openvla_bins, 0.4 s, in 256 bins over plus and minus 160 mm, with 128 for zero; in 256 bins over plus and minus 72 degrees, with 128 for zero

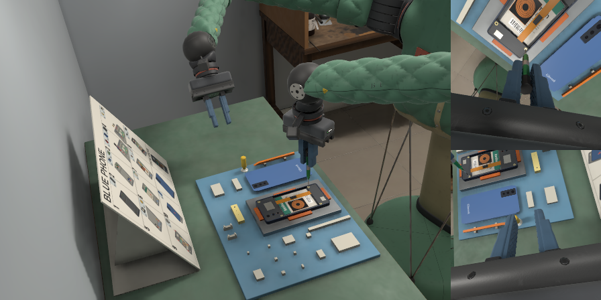R -10 -76 1229, 29 95 -13, -95 26 -19, 24. L 198 23 1126, 11 80 59, -73 -35 59, 12. Camera 829, -10 -80 -60

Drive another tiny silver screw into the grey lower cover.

128 128 128 128 128 128 56 128 128 128 119 63 80 0
